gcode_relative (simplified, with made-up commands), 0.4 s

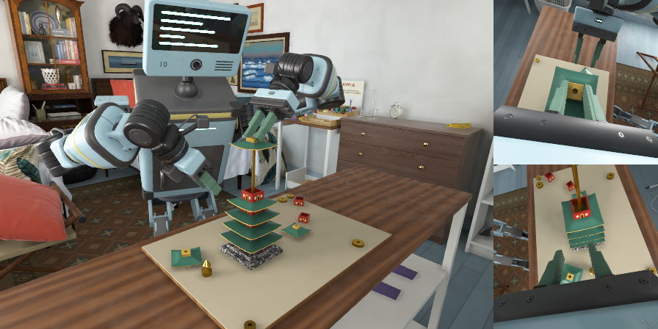R 569 -46 222, -24 62 -75, 93 36 0, 42. L 551 73 331, 24 -62 -75, -93 -36 0, 26. Base. Camera 1223 -213 477, -89 35 -29, 37 93 2

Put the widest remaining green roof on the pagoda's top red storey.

T2 G91 G1 X0.3 Y0.1 Z-13.0 A0.0 B0.0 C0.0 S19.1
